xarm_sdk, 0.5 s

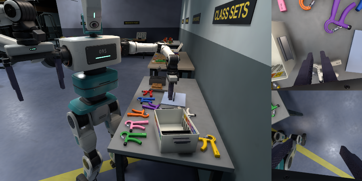R 291 -369 386, 0 0 -100, 0 -100 0, 128. L 411 330 147, 1 0 -100, -66 75 -1, 20. Base. Camera 889 -494 606, -64 65 -40, 72 70 -1
right.set_servo_cartesian([291.1, -369.1, 386.1, -179.9, 0.0, -0.1])
right.set_gripper_position(850)
left.set_servo_cartesian([411.4, 330.5, 146.6, -179.6, 0.6, -138.4])
left.set_gripper_position(132)
base.move(0.0, 0.0, 0.0)

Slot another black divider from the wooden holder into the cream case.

right.set_servo_cartesian([291.0, -369.1, 386.1, -180.0, 0.0, -0.1])
left.set_servo_cartesian([309.1, 440.1, 141.1, -179.9, 0.0, -140.8])
base.move(-0.1, 0.0, 0.0)
